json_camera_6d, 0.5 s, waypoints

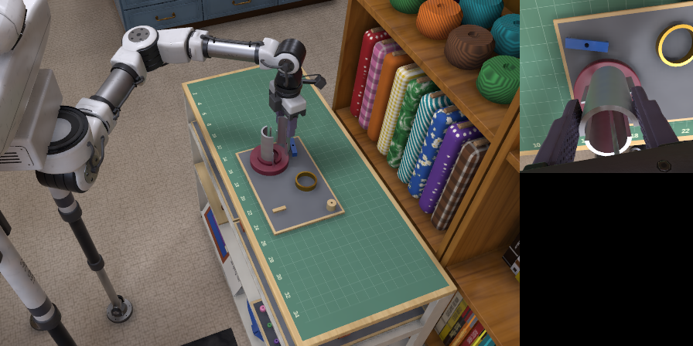R 68 -126 1368, -1 65 76, 46 68 -58, 48. Camera 1093, 1 -65 -76
{"arm": {"position": [0.068, -0.126, 1.368], "rotation": [0.889, -0.341, 0.304, 0.457, 0.677, -0.576], "gripper": 0.048}}

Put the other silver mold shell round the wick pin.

{"arm": {"position": [0.045, -0.116, 1.372], "rotation": [0.931, -0.267, 0.251, 0.366, 0.710, -0.601], "gripper": 0.038}}
